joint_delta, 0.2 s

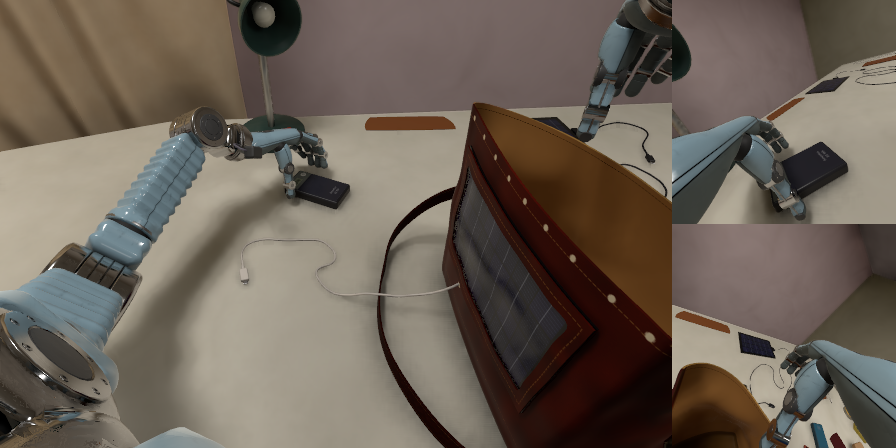R joints 110 42 -77 95 -116 81 -101, 597 35 308, 0 0 -100, 100 0 0, 108, tips 16 23 126, 25 155 127, 7 155 127, -11 156 122, -28 156 103. L joints 17 49 17 75 70 -58 -11, 574 465 38, 7 -33 -94, -100 -6 -5, 95, tips 16 -34 129, 25 -144 128, 6 -146 127, -11 -145 122, -27 -148 106. Torso joints 433. Camera 103 48 495, 59 42 -69, 58 -81 0

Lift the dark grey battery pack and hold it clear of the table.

L498496499496500504494496t500497500i500503500m500503500r500500500l500500500
